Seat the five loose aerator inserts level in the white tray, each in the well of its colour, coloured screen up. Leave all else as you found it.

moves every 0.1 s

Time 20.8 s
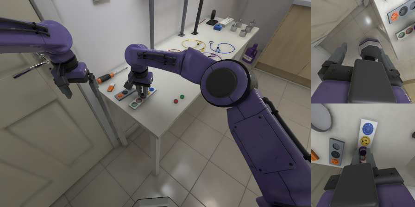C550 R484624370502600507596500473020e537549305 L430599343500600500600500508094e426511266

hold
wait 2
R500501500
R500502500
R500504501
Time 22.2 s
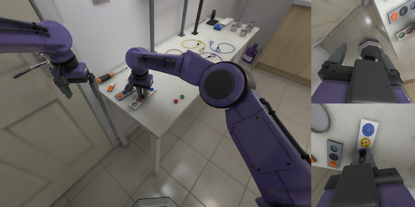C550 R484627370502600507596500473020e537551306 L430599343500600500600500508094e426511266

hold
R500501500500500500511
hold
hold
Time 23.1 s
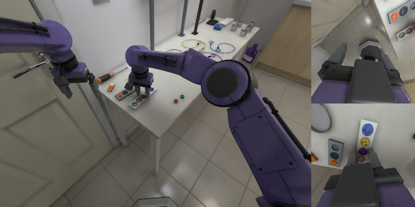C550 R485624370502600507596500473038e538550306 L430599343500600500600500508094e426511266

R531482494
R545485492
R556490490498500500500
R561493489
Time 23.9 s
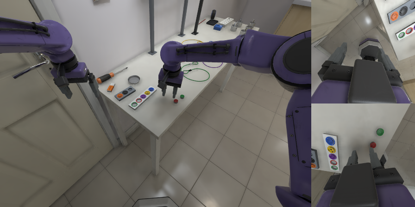C550 R515620365501600505596501473038e565535302 L430599343500600500600500508094e426511266

R534510494498500500500
R519511496
R509510498
R503507499
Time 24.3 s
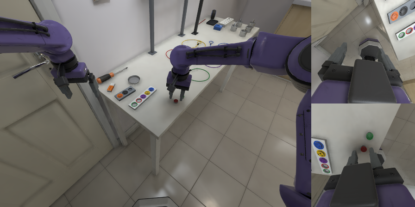C550 R523623363501600503596500473038e571534301 L430599343500600500600500508094e426511266

R501504500
hold
R500501500
hold
hold
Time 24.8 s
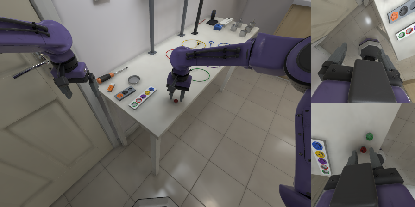C550 R523624363501600503596500473038e570535301 L430599343500600500600500508094e426511266

R500504500
R501508500
R501511500
R501511500
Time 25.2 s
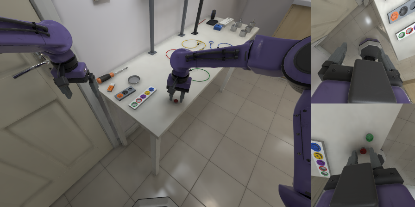C550 R524626363501600503596500473038e570535302 L430599343500600500600500508094e426511266

R501509500
R500506500
R500504500
hold
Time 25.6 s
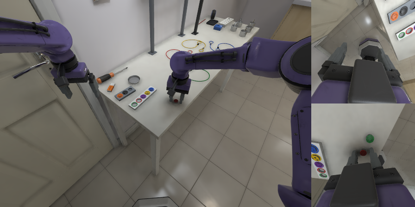C550 R524628363501600503596500473038e570536302 L430599343500600500600500508094e426511266

hold
R500500500500500500475
hold
hold
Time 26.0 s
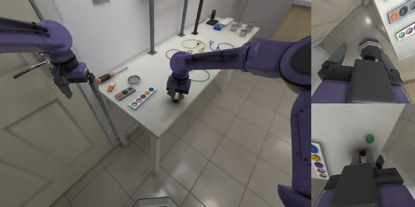C550 R524629363501600503596500473020e570536302 L430599343500600500600500508094e426511266

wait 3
R500493499500500500504e504499499
R498487499
R488481500
R474480500
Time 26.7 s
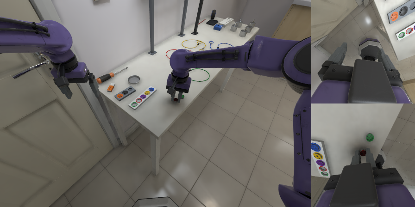C550 R523626363501600503596500473020e570536302 L430599343500600500600500508094e425511266

R457483500
R442487500
R433491500e453511506
R429495500e450517506
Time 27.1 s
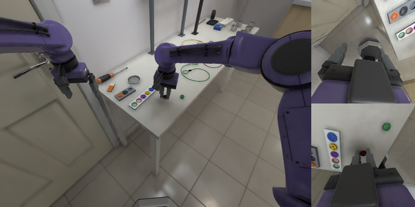C550 R510621363501600503596500473020e559536303 L430599343500600500600500508094e426511266

R430497500
R434501499
R443504499
R454508499
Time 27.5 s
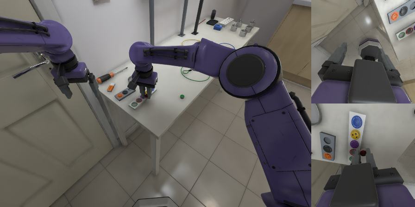C550 R486620363502600503596499473020e542543304 L430599343500600500600500508094e426511266

R470510500
R485511500
R495509500
hold
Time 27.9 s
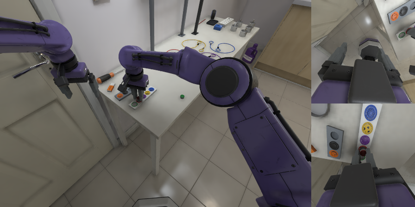C550 R479624363501600503596500473020e536548304 L430599343500600500600500508094e426511266

hold
R500501500
hold
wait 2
R500501501
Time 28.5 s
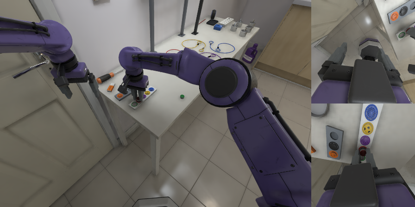C550 R479624363501600503596500473020e536548304 L430599343500600500600500508094e426511266

R500502501
R500504502
R500505501
R500505501
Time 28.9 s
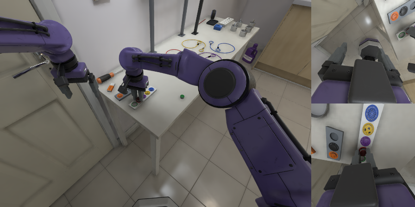C550 R479625364501600503596500473020e535549304 L430599343500600500600500508094e426511266

R500505500
R500505500
R500506500
R500505500
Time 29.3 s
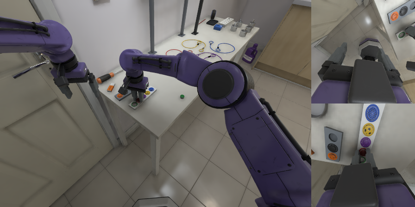C550 R479627364501600503596500473020e535550305 L430599343500600500600500508094e426511266

hold
hold
hold
hold
R500501500500499500511
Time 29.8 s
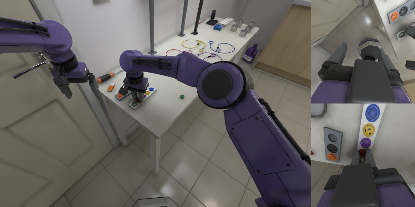C550 R479628364501600503596500473020e535550305 L430599344500600500600500508094e426511266

hold
hold
hold
R500499500
R500494500
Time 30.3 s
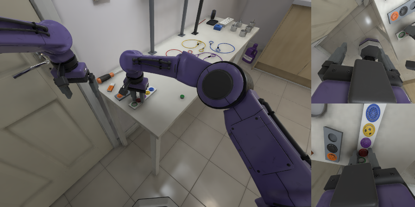C550 R479628364501600503597500474031e535550305 L430599343500600500600500508094e426511266

R502488500500500500507
R512483501
R525482503e523484501
R542484505499501500500e536481503
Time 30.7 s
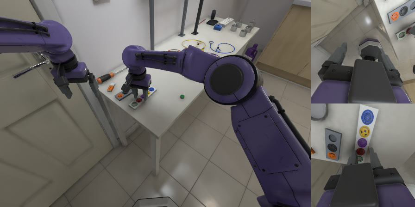C550 R482623364501600503596500474038e538547304 L430599344500600500600500508094e426511266

R555487507
R563491508498500501500
R566494508
R567496508
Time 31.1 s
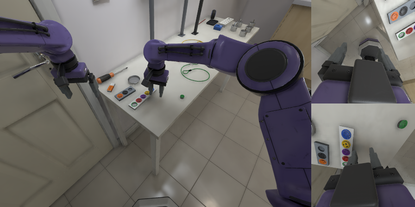C550 R500620367500600502596501473038e552541305 L430599343500600500600500508094e426511266

R568498508499500500500e547492497
R566500508e545497497
R563503507498501500500
R554505506
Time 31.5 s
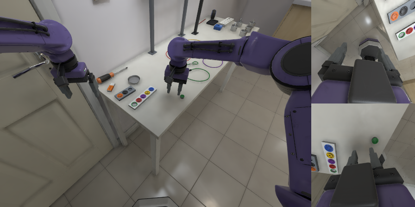C550 R523620370499600501596501473038e567538304 L430599343500600500600500508094e425511266

R543507505
R527509503
R514510502
R505508501
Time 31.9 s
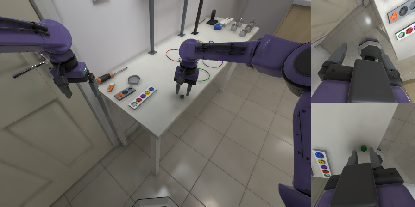C550 R532623371499600500596501473038e573539303 L430599343500600500600500508094e426511266

R501506500
R500503500
hold
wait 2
R501504500
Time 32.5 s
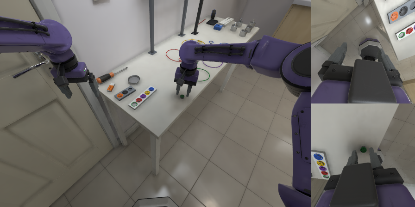C550 R532624371500600500596500473038e573540304 L430599343500600500600500508094e426511266

R501508499
R501511499
R501512500
R501509500
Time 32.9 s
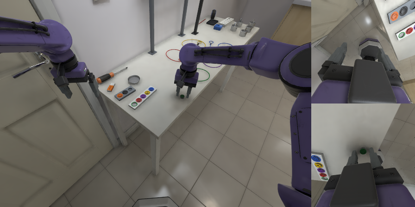C550 R532627371500600500596500473038e573541304 L430599343500600500600500508094e426511266

R500506500
hold
hold
hold
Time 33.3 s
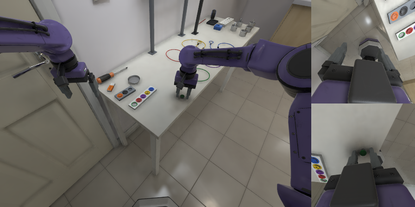C550 R532628371500600500596500473038e573541305 L430599343500600500600500508094e426511266

R500500500500500500475
hold
hold
hold
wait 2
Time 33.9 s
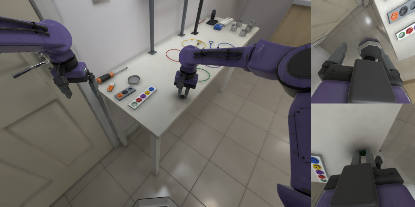C550 R532628371500600500596500473020e573541305 L430599343500600500600500508094e426511266

R500494500500500500504
R498487499
R487482497e496494498
R472481493e488493499
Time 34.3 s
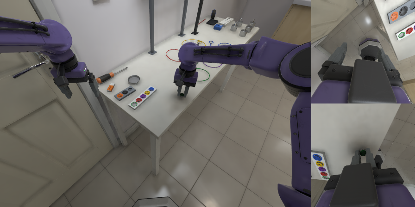C550 R530625370500600500596500473020e573540304 L430599343500600500600500508094e425511266

R454484489e476494501
R440487486e466494501
R431491483500499500500e458497502
R428494482e455500501
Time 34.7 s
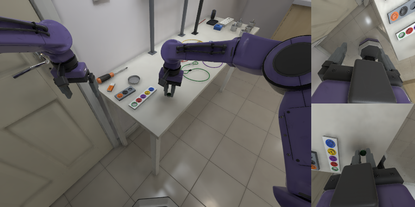C550 R515621367500600500596500473020e564538304 L430599343500600500600500508094e426511266

R426496482e452504501
R427498482e451508500
R428500482e451511498
R432502483e452515497
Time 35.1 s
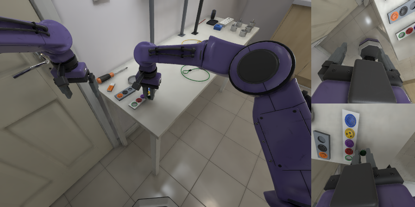C550 R489620360500600500596500473020e548540304 L430599343500600500600500508094e426511266

R441505485
R453508488
R470510492
R484510496
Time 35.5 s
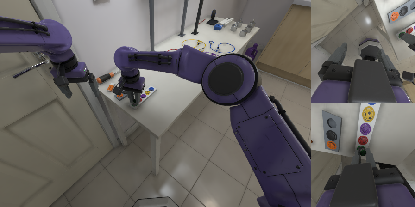C550 R475622357500600500596500474020e536545303 L430599343500600500600500508094e426511266

R494508499
hold
R500503500
hold
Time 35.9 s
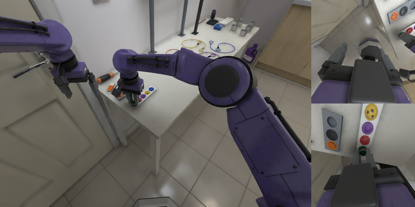C550 R474624357500600500596500474020e535546303 L430599343500600500600500508094e426511266

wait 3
R500501500
R499502501
R499504502
R500505502
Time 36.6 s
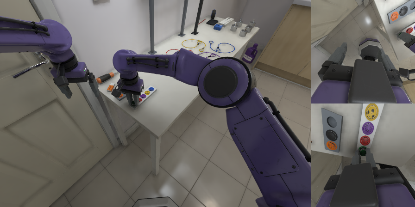C550 R474625357500600500596500474020e534547303 L430599343500600500600500508094e426511266

R500505501
R500505500
R500505500
R500506500
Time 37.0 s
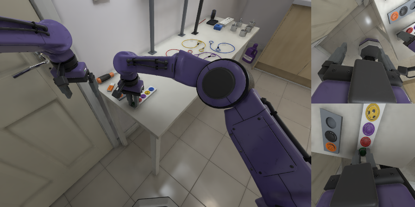C550 R474626357500600500596500474020e534548303 L430599343500600500600500508094e426511266

hold
hold
hold
R501501500500500500511
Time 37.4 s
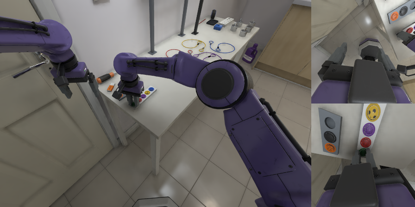C550 R474627357500600500596500474020e534548304 L430599344500600500600500508094e426511266

hold
hold
R500500500
R500499500
R500494500
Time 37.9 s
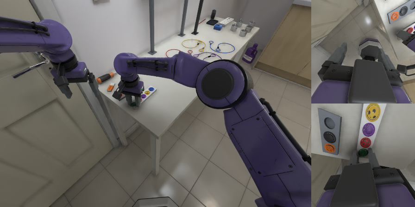C550 R474627357500600500596500474031e534548304 L430599343500600500600500508094e426511266

R501486499500500500529
R505475497
R513466495
R526459490e530465493
